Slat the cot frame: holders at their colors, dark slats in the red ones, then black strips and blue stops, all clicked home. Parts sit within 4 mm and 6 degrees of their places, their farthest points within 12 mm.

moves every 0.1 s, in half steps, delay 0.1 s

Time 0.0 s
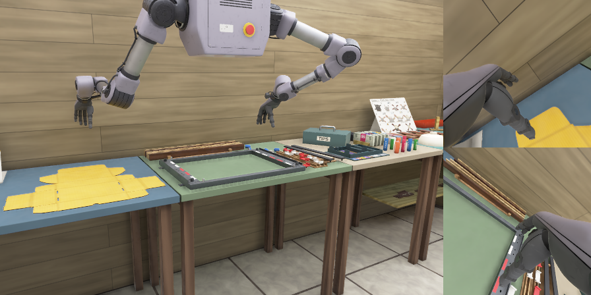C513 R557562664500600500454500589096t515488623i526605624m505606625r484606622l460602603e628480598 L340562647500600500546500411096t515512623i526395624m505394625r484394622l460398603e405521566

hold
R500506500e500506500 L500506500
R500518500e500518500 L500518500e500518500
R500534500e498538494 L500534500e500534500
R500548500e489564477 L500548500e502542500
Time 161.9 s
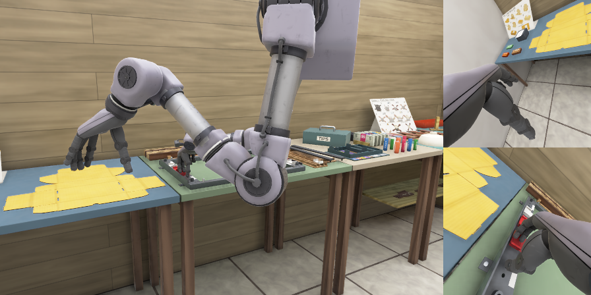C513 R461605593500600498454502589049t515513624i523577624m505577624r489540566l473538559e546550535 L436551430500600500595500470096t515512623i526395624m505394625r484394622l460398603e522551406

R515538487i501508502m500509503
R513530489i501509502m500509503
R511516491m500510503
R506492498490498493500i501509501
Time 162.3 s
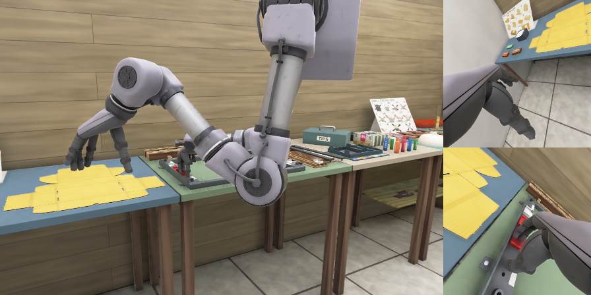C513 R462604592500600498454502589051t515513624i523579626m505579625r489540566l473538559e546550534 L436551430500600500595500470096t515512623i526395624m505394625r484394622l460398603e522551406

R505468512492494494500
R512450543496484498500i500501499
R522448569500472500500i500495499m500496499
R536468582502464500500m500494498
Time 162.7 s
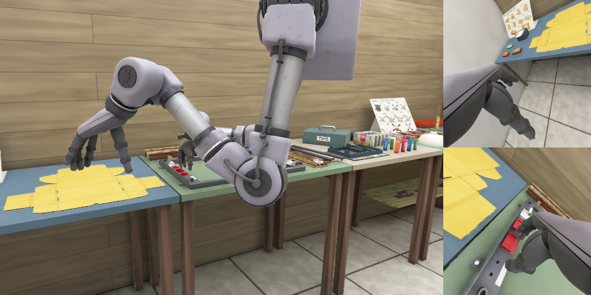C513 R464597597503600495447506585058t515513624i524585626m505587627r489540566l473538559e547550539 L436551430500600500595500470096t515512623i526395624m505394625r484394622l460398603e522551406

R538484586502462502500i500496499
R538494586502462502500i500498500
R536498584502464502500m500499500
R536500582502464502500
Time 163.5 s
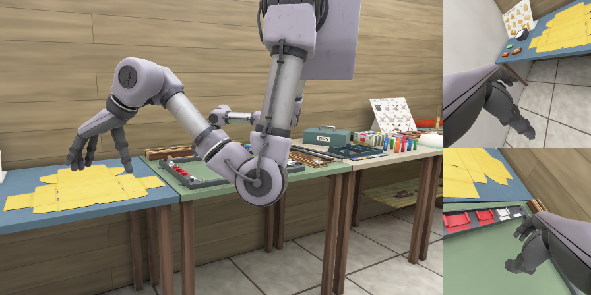C513 R478594630502600500413502549052t515513624i524580626m505581625r489540566l473538559e565539572 L437551430500600500595500470096t515512623i526395624m505394625r484394622l460398603e522551406

R504502506
hold
R498500500500500500500
hold
B499499499
B495496492
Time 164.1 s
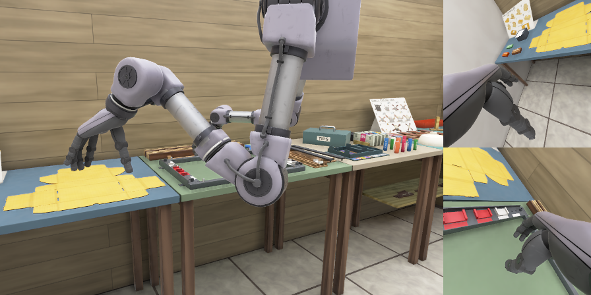C513 R479594632502600500412502547052t515513624i524580626m505581625r489540566l473538559e566538575 L436551430500600500595500470096t515512623i526395624m505394625r484394622l460398603e522551406

R502500500 B488491479
B479485464
B470479451
B463474440
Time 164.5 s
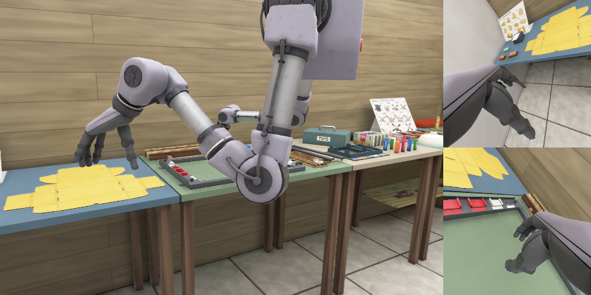C513 R488594636502600499414502551052t515513624i524580626m505581625r489540566l473538559e577538576 L438551436500600500594500466096t515512623i526395624m505394625r484394622l460398603e524551410

B459472432
B456470427
B454469424
B456470427
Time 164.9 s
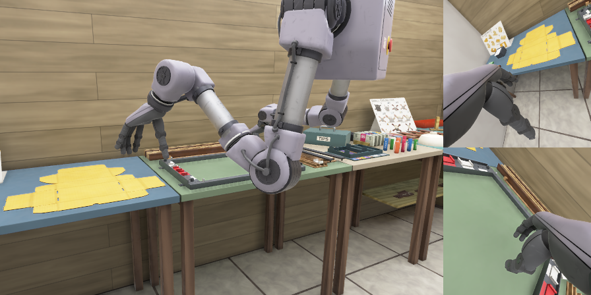C513 R546594653501600499426502567052t515513624i524580626m505581625r489540566l473538559e617538576 L456551468500600500585500447096t515512623i526395624m505394625r484394622l460398603e533551424

B459473433
B464475440
B470479450
B479485464
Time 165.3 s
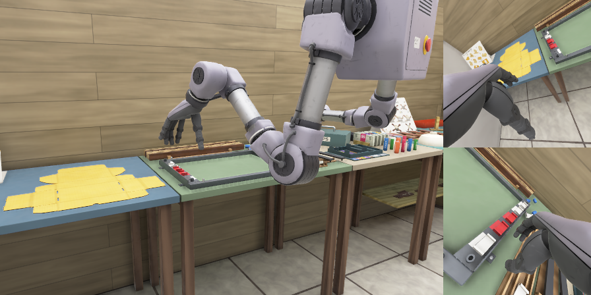C513 R605594658501600499441502581052t515513624i524580626m505581625r489540566l473538559e658538568 L479551494500600500573500432096t515512623i526395624m505394625r484394622l460398603e545551436

B488491479
hold
hold
hold
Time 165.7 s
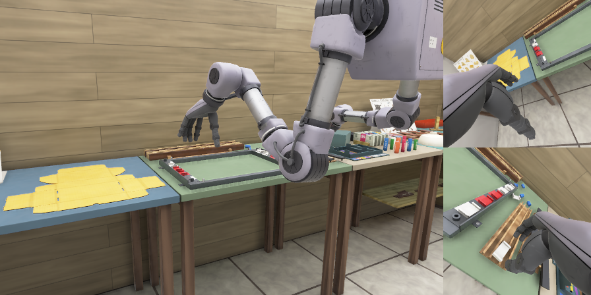C513 R626594657501600499447502585052t515513624i524580626m505581625r489540566l473538559e672538563 L488551503500600500568500426096t515512623i526395624m505394625r484394622l460398603e550551440

hold
hold
hold
hold
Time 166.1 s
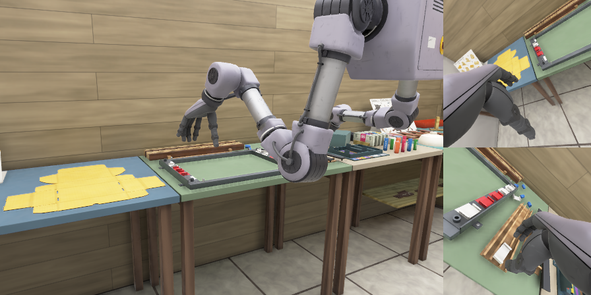C513 R624594657501600499447502585052t515513624i524580626m505581625r489540566l473538559e671538564 L487551503500600500568500427096t515512623i526395624m505394625r484394622l460398603e549551439

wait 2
R500508500
R500518498
R500532498
R500540498502498500500
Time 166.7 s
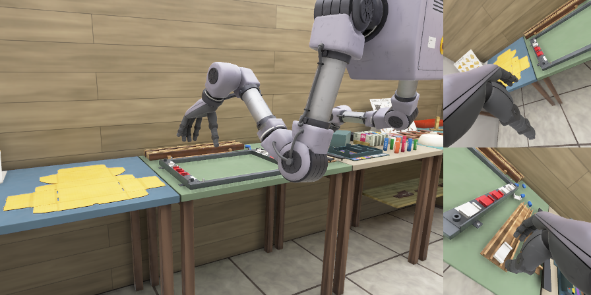C513 R625596657501600499447502585052t515513624i524580626m505581625r489540566l473538559e671538563 L487551503500600500568500427096t515512623i526395624m505394625r484394622l460398603e549551439

R500542498
R500538498
R500528500
R500518500
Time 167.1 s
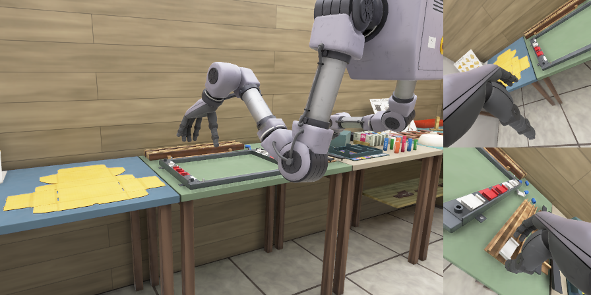C513 R625604656501600499446501584052t515513624i524580626m505581625r489540566l473538559e667540563 L487551503500600500568500427096t515512623i526395624m505394625r484394622l460398603e549551439

R500508500
R500504500
hold
hold
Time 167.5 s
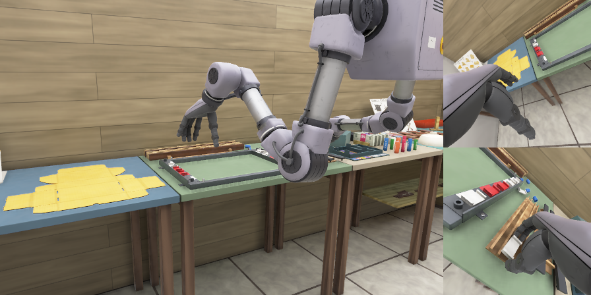C513 R625607656501600500446501584052t515513624i524580626m505581625r489540566l473538559e666540563 L487551503500600500568500427096t515512623i526395624m505394625r484394622l460398603e549551439

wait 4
Rt500503500i500496500m500496500
Rt500505500i500495500m500495500
Ri500495500m500495500
Rt500499500i500499500m500495500
Rt500499500m500495500
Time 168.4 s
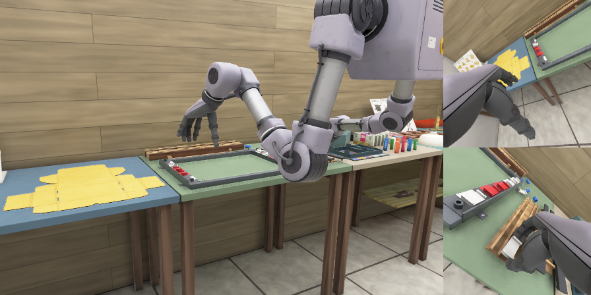C513 R625607656501600500446501584046t515516624i523577626m505576625r489540566l473538559e666540563 L487551503500600500568500427096t515512623i526395624m505394625r484394622l460398603e549551439

Rm500495500
Ri500499500m500499500
Rt501516498i499492499m500494498r500500498l500500499
Rt502530493i499485497m500488495r500500497l500500497
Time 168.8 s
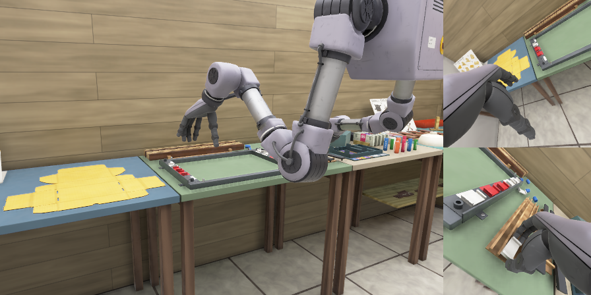C513 R625607656501600500446501584045t515514624i523576626m505572626r489540566l473538559e666540563 L487551503500600500568500427096t515512623i526395624m505394625r484394622l460398603e549551439

Rt503539488i498481495m500483493r500500497
R498494500m500482493r500500497l500500498
R498486500t504538488i498480495m500480493r500500497l500500498
R496470498500502500500r500500497l500500498
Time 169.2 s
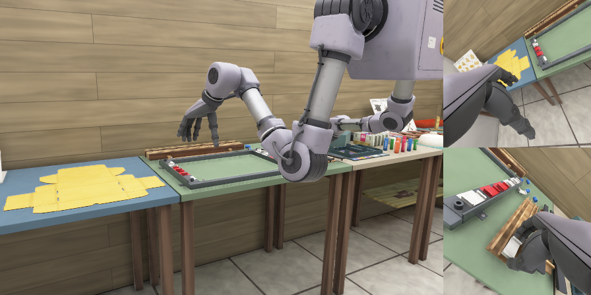C513 R624606656501600500446501584040t514518624i523574625m505572625r489540562l473538556e666540563 L487551503500600500568500427096t515512623i526395624m505394625r484394622l460398603e549551439

R488450493500504500500t505538487r500500497l500500498
R469444484500510500500
R443450477500520500500t506539487r500501497l500501498
R424468468498526500500
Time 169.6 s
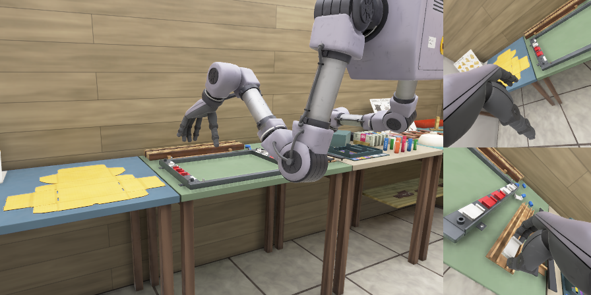C513 R620596654501600500451501587040t514518624i523574625m505572625r489540559l473538554e668540561 L488551503500600500568500427096t515512623i526395624m505394625r484394622l460398603e549551439

R416484464498528500500
R414494461498530500500r500501499l500501498
R414500461500530500500
R426500468500526500500
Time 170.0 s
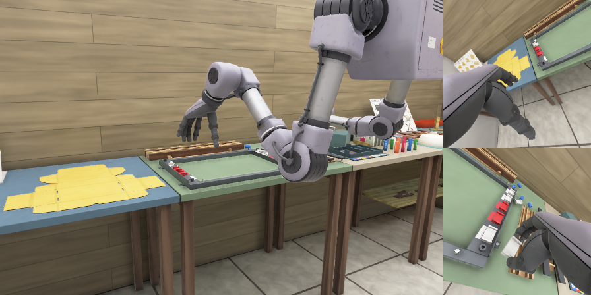C513 R605593647501600499468502595040t514517624i523574625m505572625r488541557l473539552e653546554 L487551503500600500568500427096t515512623i526395624m505394625r484394622l460398603e549551439

R445500475500518500500
R471500486500510500500
R488500495
hold
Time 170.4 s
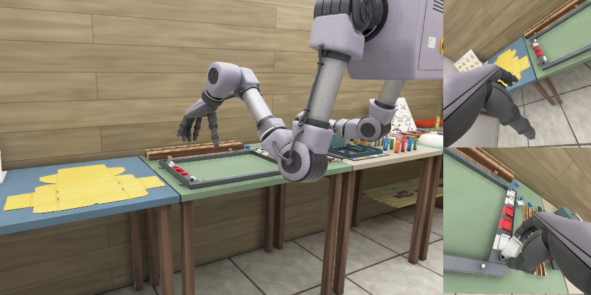C513 R592593642500600499482501598040t514517624i523574625m505572625r488542556l472540551e640548549 L487551503500600500568500427096t515512623i526395624m505394625r484394622l460398603e549551439

hold
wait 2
B501502504
B505508514
B510517528
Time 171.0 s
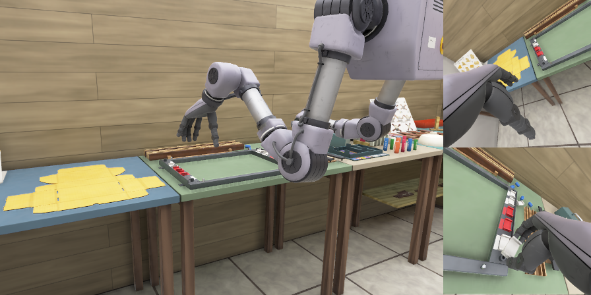C513 R592593642500600499482501598040t514517624i523574625m505572625r488542556l472540551e639547549 L487551502500600500568500427096t515512623i526395624m505394625r484394622l460398603e549551439

B514526543
B517534555
B520540565
R498502498 B522543571
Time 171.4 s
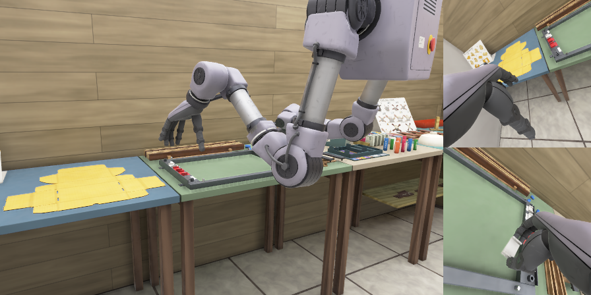C513 R562593635500600499470501596040t514517624i523574625m505572625r488542556l472540551e620547548 L474551485500600500576500435096t515512623i526395624m505394625r484394622l460398603e543551429

B523545576
B522545575
B521544572
B519540565
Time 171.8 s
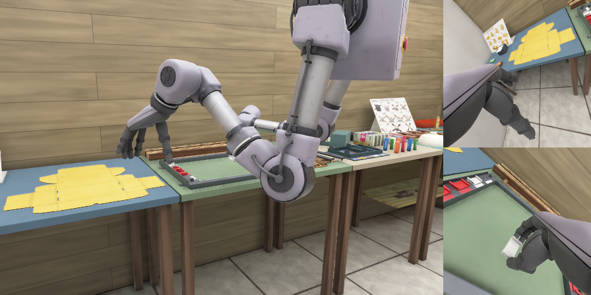C513 R509593613501600499451501587040t514517624i523574625m505572625r488542556l472540551e584547541 L455551448500600500588500453096t515512623i526395624m505394625r484394622l460398603e535551407

B517533554
B514525543
B509516529
B504507513
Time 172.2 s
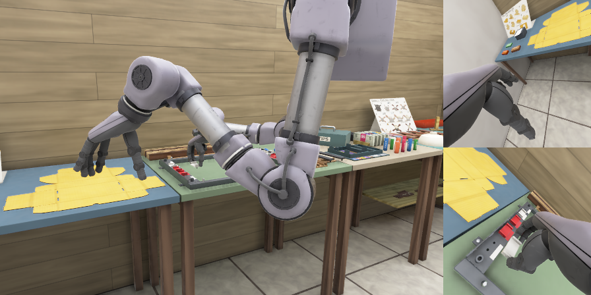C513 R471593588501600499437502578040t514517624i523574625m505572625r488542556l472540551e558547530 L446551416500600500595500468096t515512623i526395624m505394625r484394622l460398603e531551390

hold
hold
hold
hold
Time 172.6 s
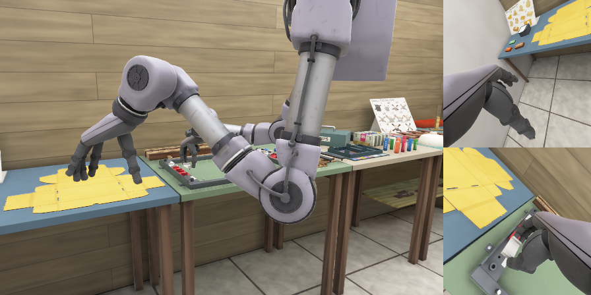C513 R467593585501600499435501576040t514517624i523574625m505572625r488542556l472540551e554547528 L446551412500600500596500470096t515512623i526395624m505394625r484394622l460398603e531551388

hold
Rt506539487r500501499l500501500
hold
hold
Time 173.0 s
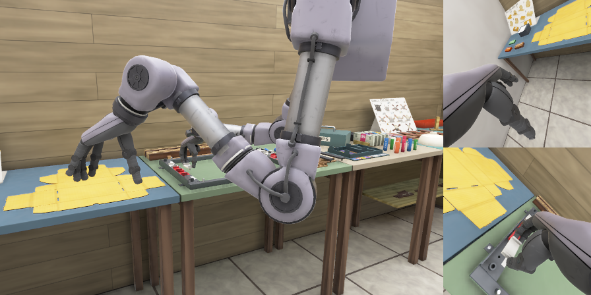C513 R467593585501600499435501576040t515517624i523574625m505571625r488542556l472540551e555548528 L446551412500600500595500470096t515512623i526395624m505394625r484394622l460398603e531551388

hold
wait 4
R502500500
hold
hold
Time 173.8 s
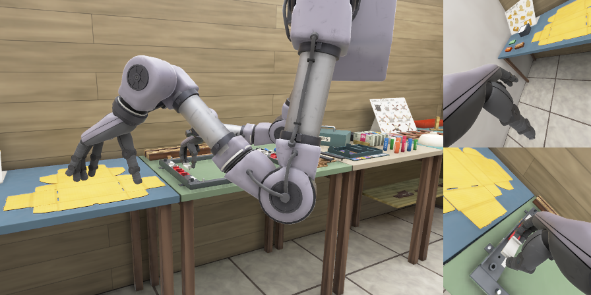C513 R467593585501600499435501576040t516517624i523574625m505571625r488543555l472540551e555548528 L446551412500600500596500470096t515512623i526395624m505394625r484394622l460398603e531551388

hold
R500512502498502500500
R500526504496506498500
R498540504496508498500
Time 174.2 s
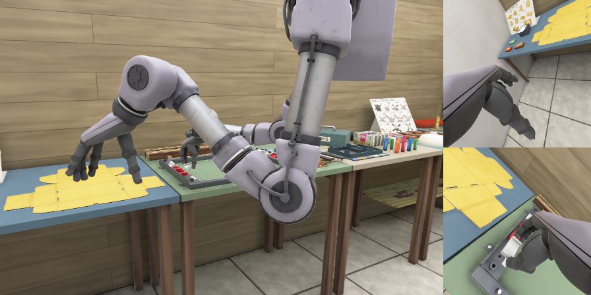C513 R467594585501600498435502576040t516517624i523574625m505571625r488543555l472540551e555548528 L446551412500600500596500470096t515512623i526395624m505394625r484394622l460398603e531551388

R498546502496506498500
R500542500498504498500
R500528502
R500518500
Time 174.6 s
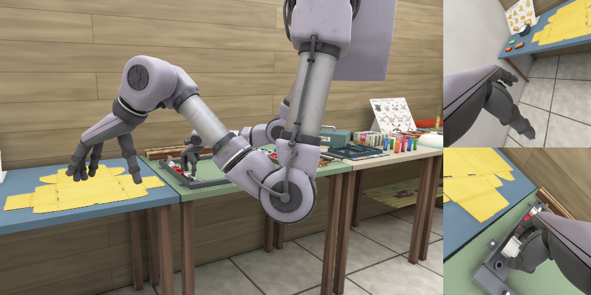C513 R467603585503600496439505579040t516517624i523574625m505571625r488543555l472540551e552547528 L446551412500600500596500470096t515512623i526395624m505394625r484394622l460398603e531551388

R502510500
R502508500
hold
hold
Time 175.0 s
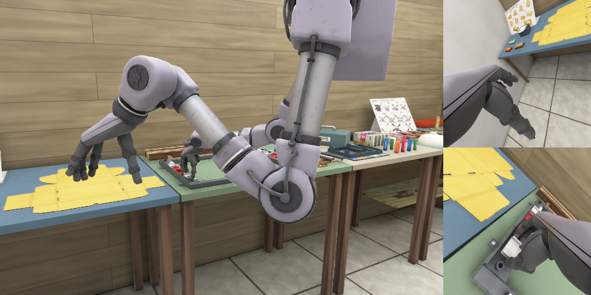C513 R467604586503600496439505579040t516517624i523574625m505571625r488543555l472540551e552547528 L446551412500600500596500470096t515512623i526395624m505394625r484394622l460398603e531551388

R500504500500496500500t502531492i499486497m500486495
R500502500500492500500t501511499i500495500m500495499
R500500500500490500500t500499500i500501500m500501500
R500500500500488500500
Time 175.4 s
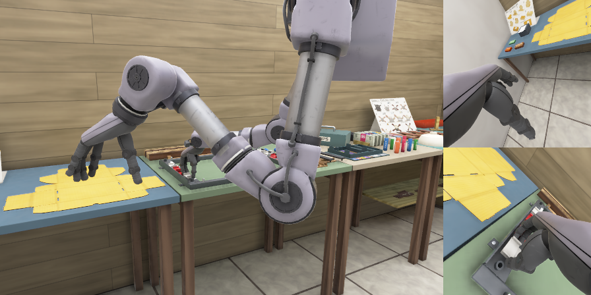C513 R467604586503600496437505577042t516516625i523575626m505571625r488543555l472540551e552547528 L446551412500600500596500470096t515512623i526395624m505394625r484394622l460398603e531551388

R500498498500488500500t499500500i500501500m500501500
R500496498500492500500m500501500
R500492498500494500500t499498500i500502500m500503500
R500488500t499497499i500504499m500507499r500499503l500499502
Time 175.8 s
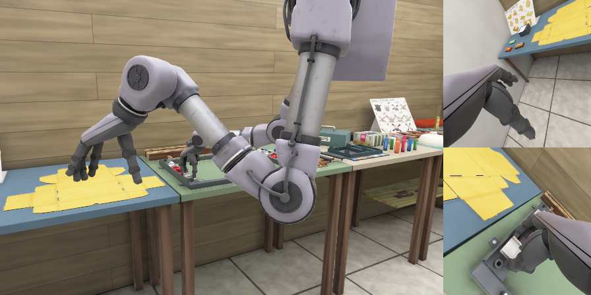C513 R467604586503600496432505573046t516514625i523577626m505573625r488543555l472540551e553547529 L446551412500600500596500470096t515512623i526395624m505394625r484394622l460398603e531551388

R500484500500502500500t499499500i500504500m500505500r500497506l501498505
R502482498500504500500t499501500r500498507l501498506
R505482490500506500500t500503500i500499500r500499506l500498505
R509486482498508498500r500500504l500499503
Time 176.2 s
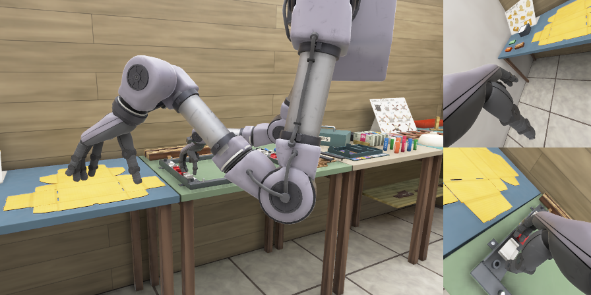C513 R467600585503600496432505573052t515513625i524582626m505579625r489540562l473538556e553547529 L446551412500600500596500470096t515512623i526395624m505394625r484394622l460398603e531551388

R516492467498512498500i500497500r500500503l500500502
R520494461498514498500t500501500
R516498471l500500501
R505498490
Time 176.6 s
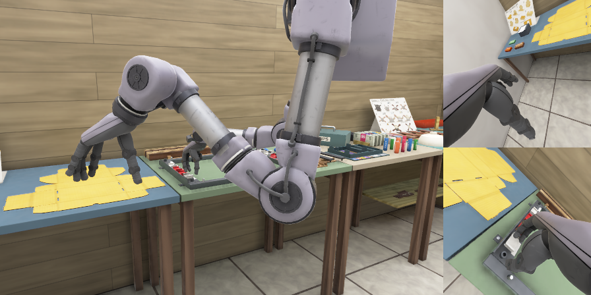C513 R471598578504600495439507579049t515515624i523578625m505579625r489540566l473538559e556549524 L446551412500600500596500470096t515512623i526395624m505394625r484394622l460398603e531551388

hold
hold
hold
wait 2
R500504500
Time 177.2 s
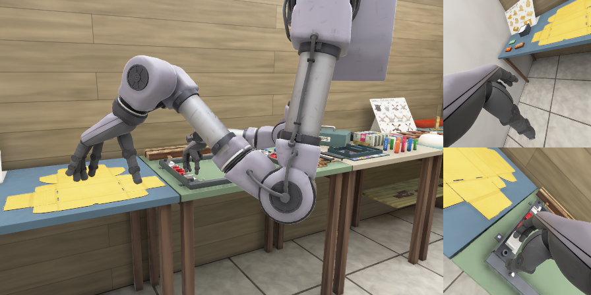C513 R471598578504600495439507579048t515515624i523578625m505579625r489541566l473538559e556549523 L446551412500600500596500470096t515512623i526395624m505394625r484394622l460398603e531551388

R500510498500502500500
R500518498
R498522498
R500520500
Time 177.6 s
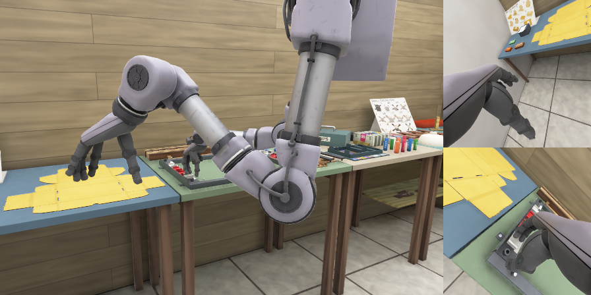C513 R471601578504600495440507579048t515515624i523578625m505579625r489541566l473538559e556549523 L446551412500600500596500470096t515512623i526395624m505394625r484394622l460398603e531551388

R500520498
R504522498
R506528494i500502500
R510534493m500503501
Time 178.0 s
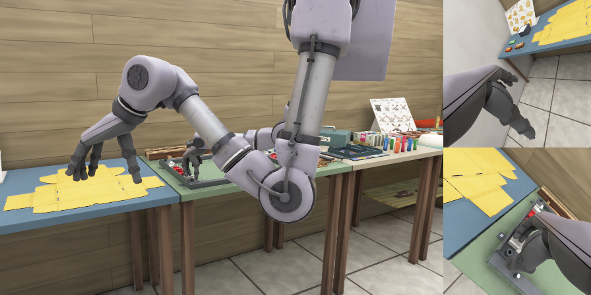C513 R470603578503600496439505579046t515515624i523576625m505576624r489541566l473538559e556549523 L446551412500600500596500470096t515512623i526395624m505394625r484394622l460398603e531551388

R513540491i500504500
R513538491i500504501m500504502
R515540489i501506501m500506502
Ri501507502m500507503
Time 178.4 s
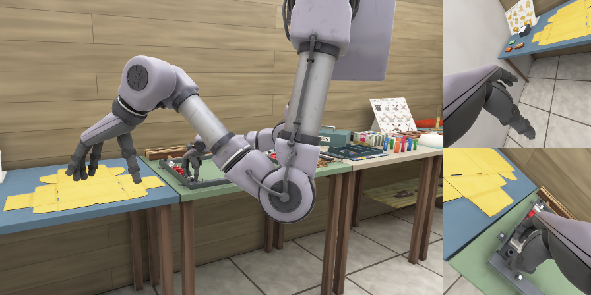C513 R470605579501600497439503579044t515515624i523574624m505574623r489541566l473538559e557549522 L445551412500600500595500470096t515512623i526395624m505394625r484394622l460398603e531551388

R517540487i501509502m500509503
Ri501510502m500510503
Ri501511503m500511504
R515538489t500499500i501512503m500512504
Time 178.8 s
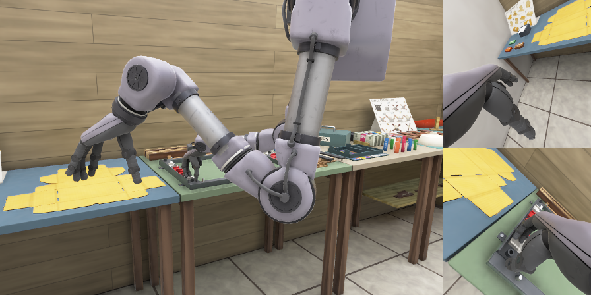C513 R470605578500600498439502580044t515515624i523574624m505574623r489541566l473538559e557550522 L446551412500600500596500470096t515512623i526395624m505394625r484394622l460398603e531551388

R515530489t500498500i501514502m500514504
R513516491i501516501m500515503
R508494498492502492500i501516501m500515503
R501468510496504494500i501514500m500513502
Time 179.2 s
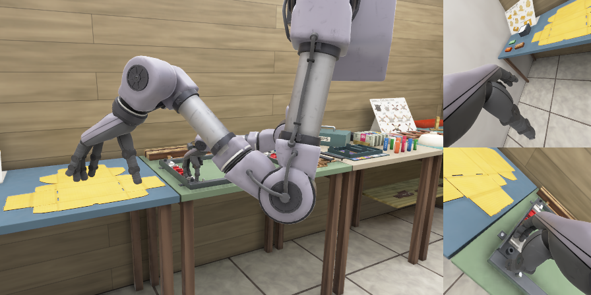C513 R471604577502600497440504580052t515514624i524581626m505581625r489541566l473538559e557550522 L446551412500600500596500470096t515512623i526395624m505394625r484394622l460398603e531551388

R502456538502514498500i500502500
R505458558508526504500i499492500m500494499
R513478567510532507500i499490499m500490498
R513492567512532507500
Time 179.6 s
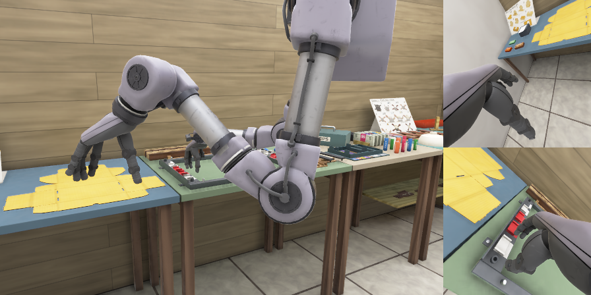C513 R472597586501600499451501587058t515513624i524585626m505587627r489541566l473538559e556549526 L446551412500600500596500470096t515512623i526395624m505394625r484394622l460398603e531551388

R509500555510526505500m500496499
R506500536508518502500
R503500518m500499500
hold
